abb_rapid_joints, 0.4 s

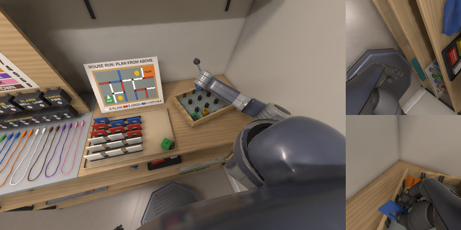R joints 67 68 -85 90 20 -79 125, 584 -452 995, 60 3 -80, 5 -100 0, 4, tips 15 36 124, 24 55 126, 6 55 126, -10 40 64, -21 39 58. L joints 1 -24 61 66 54 -98 -1, 98 250 686, 6 -99 -14, -40 -15 90, 96, tips 15 12 123, 21 -106 124, 4 -106 125, -13 -107 122, -28 -104 102. Torso joints 613. Base. Head -25 52. Camera 99 -32 1466, 55 -26 -79, -42 -91 0
T_ROB_R: MoveAbsJ [66.6,68.1,-84.8,90.5,20.3,-78.6,124.5], vmax, fine, tool0;
T_ROB_R: g_MoveTo 3.6;
T_ROB_R: Set_thumb [15.0,36.4,124.5];
T_ROB_R: Set_index [23.8,55.3,125.8];
T_ROB_R: Set_middle [6.2,54.7,125.7];
T_ROB_R: Set_ring [-9.8,40.3,64.1];
T_ROB_R: Set_little [-21.2,39.5,57.8];
T_ROB_L: MoveAbsJ [1.2,-24.2,61.0,65.7,53.6,-97.5,-1.5], vmax, fine, tool0;
T_ROB_L: g_MoveTo 96.0;
T_ROB_L: Set_thumb [15.0,12.0,123.1];
T_ROB_L: Set_index [21.1,-105.7,124.2];
T_ROB_L: Set_middle [4.0,-106.2,125.3];
T_ROB_L: Set_ring [-12.6,-106.9,121.5];
T_ROB_L: Set_little [-28.2,-104.4,102.2];
Set_torso [612.5];
Set_base [0.0,0.0,0.0];
Set_head [-24.9,52.3];

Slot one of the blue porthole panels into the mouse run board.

T_ROB_R: MoveAbsJ [66.4,69.7,-83.3,91.3,22.1,-80.2,123.6], vmax, fine, tool0;
T_ROB_R: g_MoveTo 0.0;
T_ROB_R: Set_thumb [15.1,38.7,123.7];
T_ROB_R: Set_index [23.6,54.5,125.5];
T_ROB_R: Set_middle [6.0,53.0,125.0];
T_ROB_R: Set_ring [-9.9,40.4,64.0];
T_ROB_R: Set_little [-21.0,39.5,57.7];
T_ROB_L: MoveAbsJ [1.3,-24.2,61.0,65.7,53.6,-97.6,-1.5], vmax, fine, tool0;
Set_base [0.0,0.1,0.0];
